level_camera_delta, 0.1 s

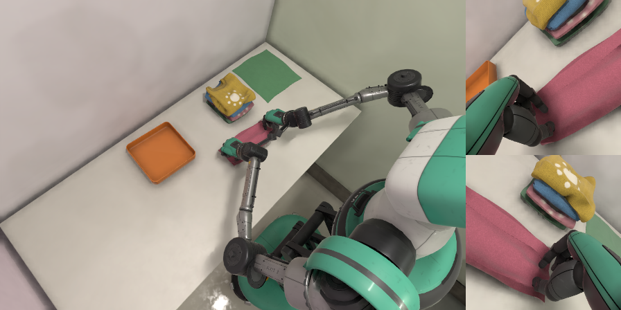R 249 976 641, 1 100 0, -67 0 75, 7, tips 14 31 125, 15 62 126, 7 44 75, -10 40 66, -21 39 59. L 99 976 509, 2 100 -2, 63 -2 -77, 7, tips 15 -31 124, 15 -63 126, 6 -44 74, -10 -40 66, -21 -39 60. Base. Camera 992, 9 88 46, 100 -10 0

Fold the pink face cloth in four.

R500503500500500500493t501505500i501494500r500500501l501500500 L500503499499500500495t500497500i501505500m500500499r500499499l500500500 B500500500
